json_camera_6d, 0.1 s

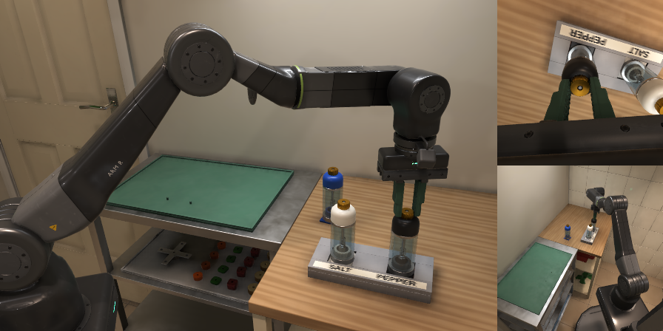R 300 82 794, 7 90 42, -100 4 7, 23. Base. Camera 603, -7 -90 -43
{"arm": {"position": [0.300, 0.082, 0.794], "rotation": [-0.048, 0.427, -0.903, -0.996, 0.043, 0.074], "gripper": 0.023}, "base": [0.000, 0.000, 0.000]}

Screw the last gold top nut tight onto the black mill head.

{"arm": {"position": [0.299, 0.083, 0.795], "rotation": [-0.049, 0.427, -0.903, -0.996, 0.043, 0.075], "gripper": 0.042}, "base": [0.000, 0.000, 0.000]}
